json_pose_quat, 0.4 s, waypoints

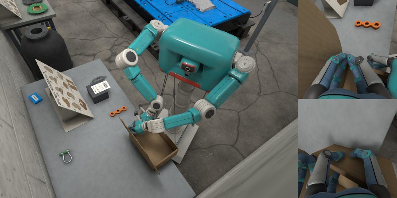R 487 -91 894, 47 -19 -86, -31 88 -36, 12, tips 0 -16 120, 17 0 120, 0 9 116, -8 0 117. L 543 -124 955, 9 -71 -69, -86 -41 32, 0, tips 0 6 125, 8 0 126, 0 -7 125, -9 0 125. Base. Camera 965 198 1953, -53 -28 -80, -52 85 5
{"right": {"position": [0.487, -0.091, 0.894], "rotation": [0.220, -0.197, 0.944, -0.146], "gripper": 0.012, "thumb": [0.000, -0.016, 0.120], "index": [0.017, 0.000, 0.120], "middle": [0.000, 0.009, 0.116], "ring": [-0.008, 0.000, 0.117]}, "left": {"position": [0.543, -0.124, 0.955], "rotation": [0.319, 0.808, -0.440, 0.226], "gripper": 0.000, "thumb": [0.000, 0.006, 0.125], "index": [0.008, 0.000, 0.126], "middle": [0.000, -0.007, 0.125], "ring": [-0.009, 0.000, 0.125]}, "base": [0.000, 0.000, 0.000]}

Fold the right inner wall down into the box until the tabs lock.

{"right": {"position": [0.487, -0.091, 0.892], "rotation": [0.219, -0.196, 0.945, -0.145], "gripper": 0.000, "thumb": [0.000, 0.008, 0.103], "index": [-0.016, 0.000, 0.093], "middle": [0.000, -0.014, 0.098], "ring": [0.017, 0.000, 0.095]}, "left": {"position": [0.540, -0.123, 0.930], "rotation": [0.320, 0.807, -0.444, 0.225], "thumb": [0.000, -0.001, 0.122], "index": [-0.002, 0.000, 0.121], "middle": [0.000, 0.001, 0.120], "ring": [-0.002, 0.000, 0.121]}}
